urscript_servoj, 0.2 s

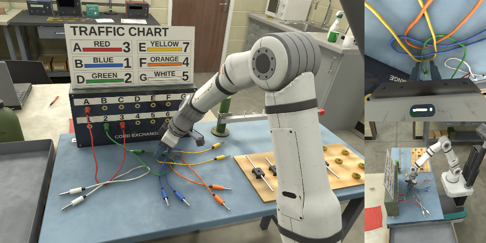R joints -8 24 113 42 31 -82, 594 152 887, 26 39 -88, -83 56 0, 23. Torso joints 407. Base. Camera -108 362 1464, 79 -33 -52, -34 -94 8
servoj([-0.1373, 0.4192, 1.9636, 0.7404, 0.5411, -1.4391])
rq_move(201)
set_torso([0.407])
set_base([0.000, 0.000, 0.0000])

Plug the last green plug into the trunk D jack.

servoj([-0.1465, 0.4266, 1.9520, 0.7329, 0.5398, -1.4238])
rq_move(192)
